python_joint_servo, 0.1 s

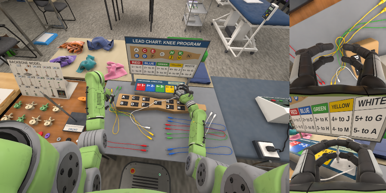R joints 13 14 -10 78 112 -45 -2, 684 -180 884, 91 42 0, 42 -91 0, 0, tips 19 -7 133, 18 4 133, -18 10 131, -18 -10 131. L joints 15 -10 60 59 127 139 -90, 491 310 854, 0 0 -100, 93 -38 0, 19, tips 18 18 130, 18 -17 130, -18 -17 130, -18 17 130. Torso joints 706. Base. Camera 105 8 1542, 57 6 -82, 11 -99 0
right.servo_j([0.231, 0.242, -0.173, 1.360, 1.961, -0.790, -0.028])
right.gripper.move(0.000)
right.move_thumb(0.019, -0.007, 0.133)
right.move_index(0.018, 0.004, 0.133)
right.move_middle(-0.018, 0.010, 0.131)
right.move_ring(-0.018, -0.010, 0.131)
left.servo_j([0.269, -0.173, 1.040, 1.024, 2.218, 2.418, -1.578])
left.gripper.move(0.019)
left.move_thumb(0.018, 0.018, 0.130)
left.move_index(0.018, -0.017, 0.130)
left.move_middle(-0.018, -0.017, 0.130)
left.move_ring(-0.018, 0.017, 0.130)
torso.move(0.706)
base.move(0.000, 0.000, 0.000)

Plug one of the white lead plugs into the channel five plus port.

right.servo_j([0.231, 0.245, -0.176, 1.354, 1.968, -0.792, -0.037])
right.move_thumb(0.019, 0.005, 0.124)
right.move_index(0.018, -0.013, 0.120)
right.move_middle(-0.018, -0.005, 0.122)
right.move_ring(-0.018, 0.005, 0.122)
left.move_thumb(0.018, 0.018, 0.131)
left.move_index(0.018, -0.018, 0.130)
left.move_middle(-0.018, -0.018, 0.130)
left.move_ring(-0.018, 0.018, 0.130)
